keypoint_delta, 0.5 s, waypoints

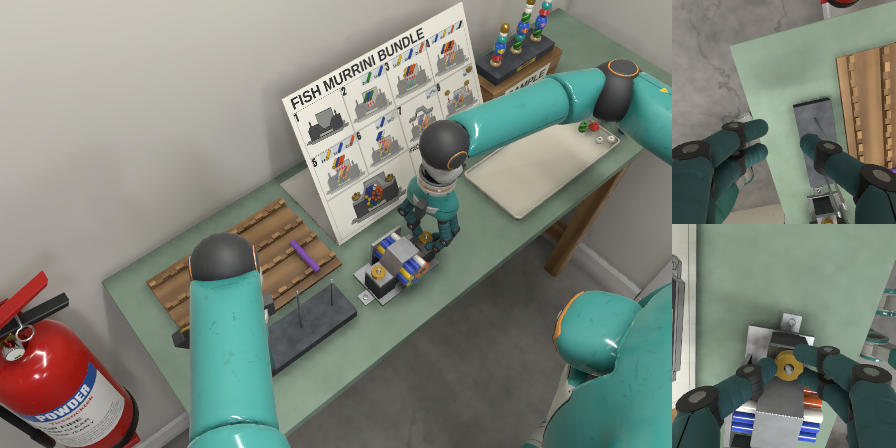R 155 861 573, 0 100 1, 79 0 -61, 14, tips 0 -14 144, 12 16 146, -12 17 146. L -116 763 312, 1 100 0, -38 0 93, 27, tips 0 22 145, 12 -22 147, -12 -21 147. Base. Camera 933, 0 82 57, 100 0 0

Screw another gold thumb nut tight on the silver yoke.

R499499500513501493488501506t500526485i500481492m500477490 L501500501497501503500500495t500500500i500501500m500500500 B500500500
